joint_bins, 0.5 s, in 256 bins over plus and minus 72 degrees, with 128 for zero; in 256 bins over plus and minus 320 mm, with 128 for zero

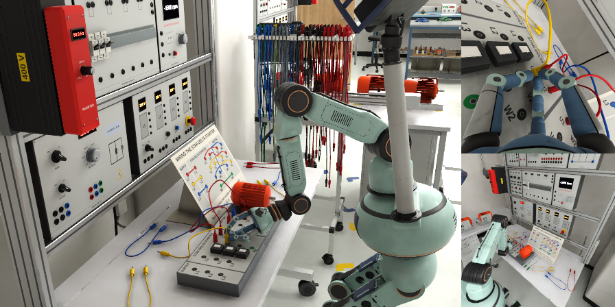R joints -33 48 131 1 -78 73, 423 317 72, 78 52 -35, 60 -78 19, 4, tips 0 -18 144, 11 2 149, -1 0 145. Torso joints 219. Base. Camera -65 1580 881, 33 -87 -36, -94 -34 -3

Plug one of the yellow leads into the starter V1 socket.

128 129 128 128 127 128 3 128 129 128 128 128 128 128 128 128 128 128 128 128
